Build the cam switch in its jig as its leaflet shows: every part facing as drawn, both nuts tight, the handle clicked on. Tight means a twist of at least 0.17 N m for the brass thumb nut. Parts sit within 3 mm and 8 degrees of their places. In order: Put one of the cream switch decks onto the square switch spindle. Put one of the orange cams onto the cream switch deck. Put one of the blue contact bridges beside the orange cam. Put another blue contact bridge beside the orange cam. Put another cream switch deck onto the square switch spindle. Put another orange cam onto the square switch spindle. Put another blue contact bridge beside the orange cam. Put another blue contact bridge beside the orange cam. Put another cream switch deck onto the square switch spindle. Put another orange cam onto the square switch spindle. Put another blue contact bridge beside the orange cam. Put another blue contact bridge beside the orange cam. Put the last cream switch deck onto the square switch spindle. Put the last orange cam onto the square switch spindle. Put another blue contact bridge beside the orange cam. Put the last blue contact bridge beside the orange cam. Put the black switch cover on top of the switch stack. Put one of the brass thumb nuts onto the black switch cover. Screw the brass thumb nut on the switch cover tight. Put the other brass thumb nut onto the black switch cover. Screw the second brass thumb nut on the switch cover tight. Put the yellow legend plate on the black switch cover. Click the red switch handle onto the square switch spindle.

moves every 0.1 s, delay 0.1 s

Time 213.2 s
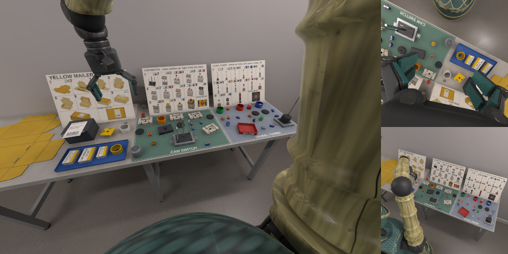C542 R428557357500600500406500465112e518457290

hold
R506500498501501500500
R515501496503502501500
R525500494505504502500
R535501492506506503500e527488474
R540502490507507503500e547491490
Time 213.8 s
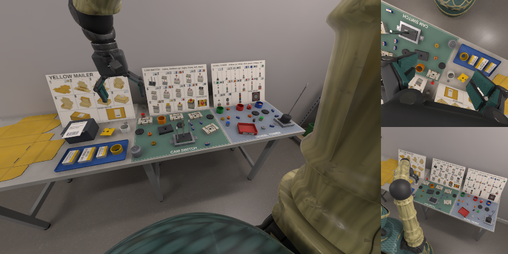C542 R437558355498600506405500469112e522454284

R540502490507507502500e565497512
R539502492507507501500e571504523
R540502491508508501500e573509526
R542502488508508501500e573514525
R544502488508508501500e571519523
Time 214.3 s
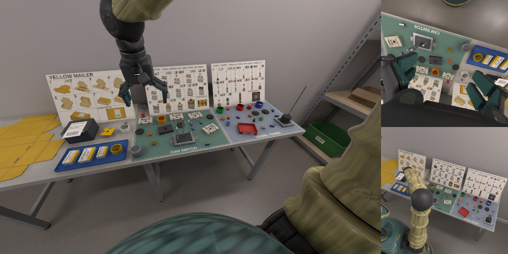C542 R459559350496598521401500483112e557454289

R547503489509508501500e570524521
R547503489509508500500e566527519
R541502490507508500500e554526516
R533502492506507499500e541523512
R523502494504504498500e527516508
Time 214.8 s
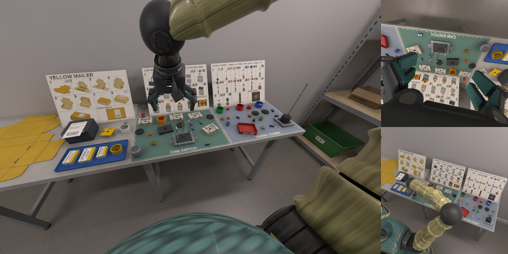C542 R483560344498593537400498498112e593467299

R515501496503503499500e516510505
R507500498e506504503
Re500501501
hold
hold
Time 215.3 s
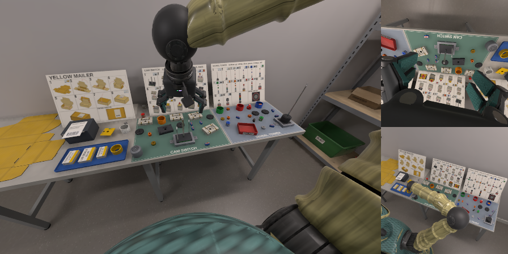C542 R489560343500591541400499502112e603472301

hold
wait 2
R494505506499504499462e491502514
R488510513497508499500e481504528
R480517524495514500500e467500530
R475521530494519501500e454495527
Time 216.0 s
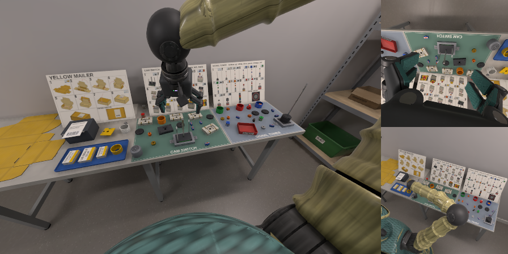C542 R487562346503592539400500508100e598473307

R471524533494521501500e447495527
R469526536494522502500e446499529
R468528538494523503500e449505530
R468528538494524504500e452510530
R468527537495523504500e456514529
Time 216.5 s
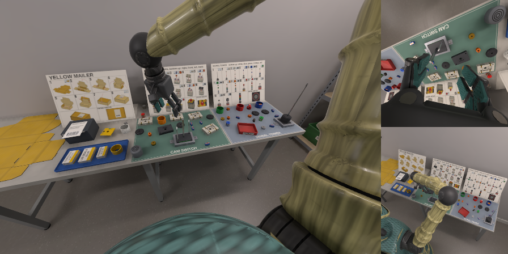C542 R471576364513596523412501547074e570473324

R468526537496523505500e457514526
R468526537496523506500e457513522
R468526537496523506500e460517522
R467527538497524506500e465523525
R468528539497524507500e469526525
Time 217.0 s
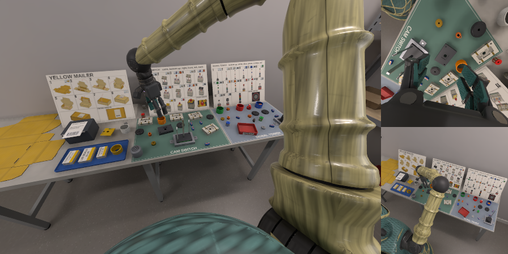C542 R453591385512599507440501580074e546481338

R469526537498522507500e472525522
R471525533499521507500e474525520
R478526525500516506500e481521516
R486527517500510504500e486517512
R493521509501505503500e492511508
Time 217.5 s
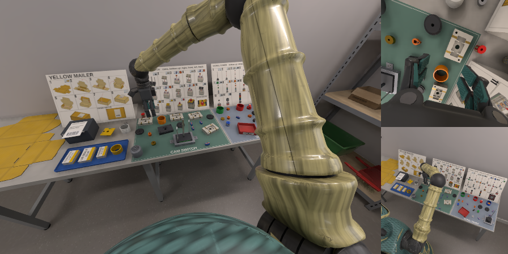C542 R438606404503600499477501597074e530495351

R497514503e497506504
R500507500
hold
hold
hold
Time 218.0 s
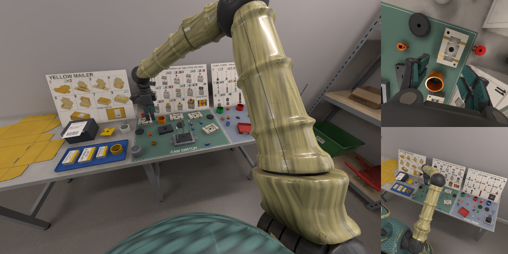C542 R436613406500600500481500598074e527499353

hold
hold
hold
R498507501500501500492
R498514501
R498519501
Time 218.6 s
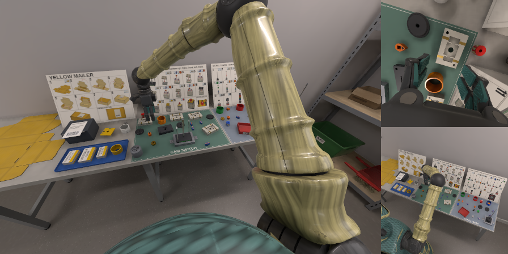C542 R435615406500600500482500598068e527499354

R499518500
R500515499e498508506
R500512500
R500506500
hold
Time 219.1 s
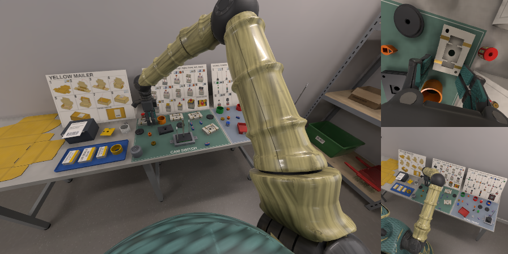C542 R435624406500600500482500598066e524503356

hold
R500500500500500500478
hold
hold
hold
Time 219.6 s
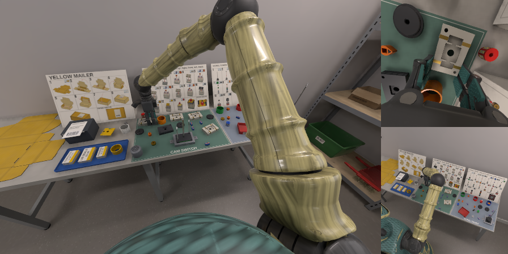C542 R435624406500600500482500598056e524504356

hold
hold
R500490500
R501478500
R503467499e511486492
R508462497e517484490
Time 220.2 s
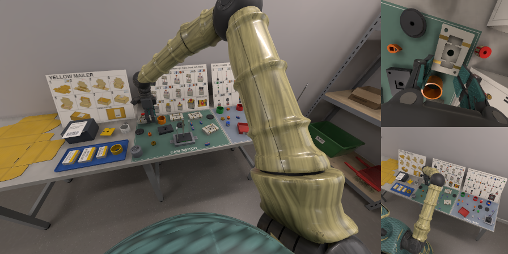C542 R435618406500600500482500598055e525501355

R521465492e526480487
R535471486e536477486
R544474483499499500500e544477484
R548475482e548479482
R550476482e549481480
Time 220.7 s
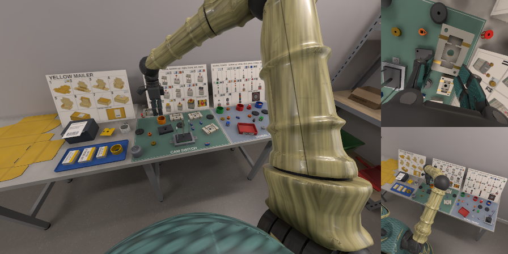C542 R452601400499600500481500598055e542489347

R550476482499499499500e550483478
R550476481e550486477
R549476482e550488476
R546478483500499499500e546491476
R541481484e541494477
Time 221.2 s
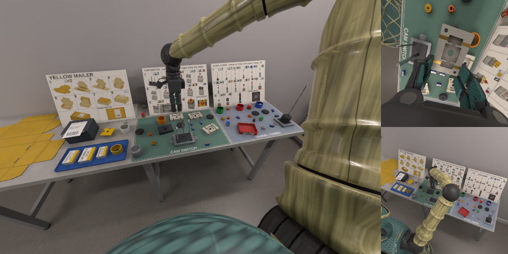C542 R479587390499600500480500598055e570481334

R533485487
R525491491
R516501495499500499500
R508508497
hold
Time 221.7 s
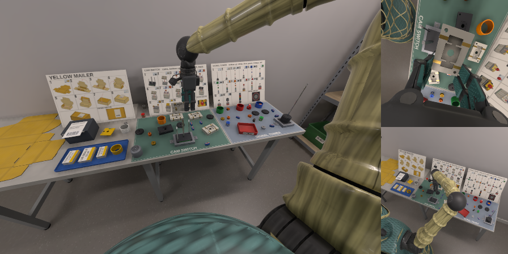C542 R494583385500600500479500598055e586478325

R500502499
hold
hold
hold
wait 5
R502500490e507500497
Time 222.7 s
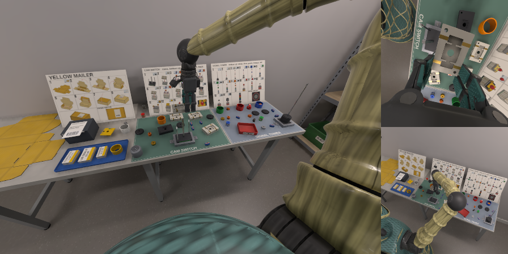C542 R494584384500600500479500598055e586479325

R504501480
R505501472
R505502469e512496486
R504506476e510499492
R503511486e504500498
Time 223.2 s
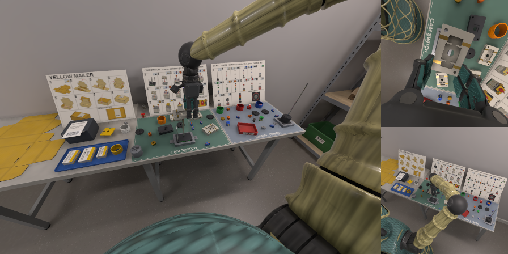C542 R496586372500600501479499598055e591477320

R501515494
R500517498
R500518499
R500519499
R499524500e495506512
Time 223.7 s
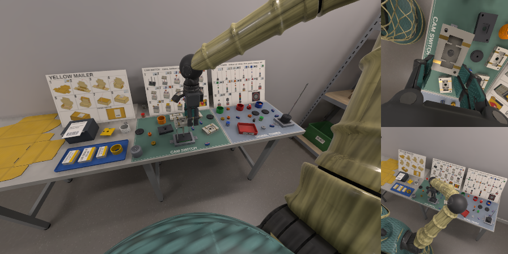C542 R497595369500600500479500598055e589477321

R499530500
R500534499
R500533499e489507516
R500528499
R501522500
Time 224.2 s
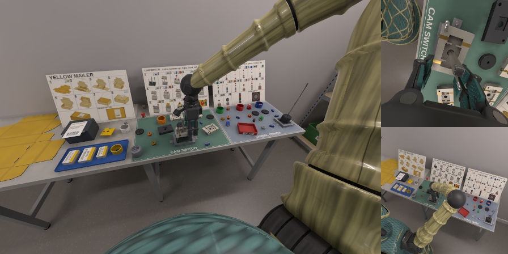C542 R497612369501600500479500598055e584481329

R500515499
R499511499
R500506500
hold
hold
R500500500
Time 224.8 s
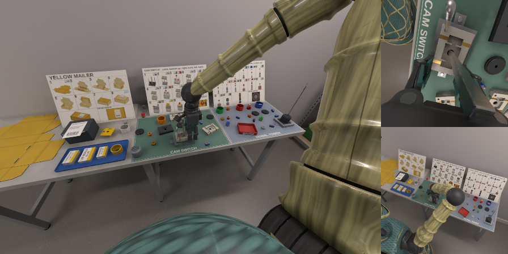C542 R497618369500600500479500598055e580482332

hold
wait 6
R500500500500500500514
R500500500500500500511
hold
hold
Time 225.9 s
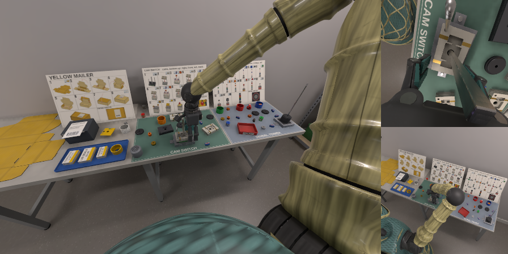C542 R497618369500600500479500598066e579482332

hold
hold
R500490500
R500478500
R499463499e518494484
R499452500e523493479
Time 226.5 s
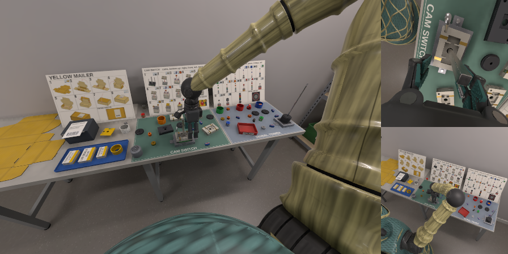C542 R497612369500600500479500598066e581480330

R500447500e521491476
R499446500500499500500e517491478
R496454501499496500500e512494485
R492466502499493500467e505498494
R482483503500484500500e496504508
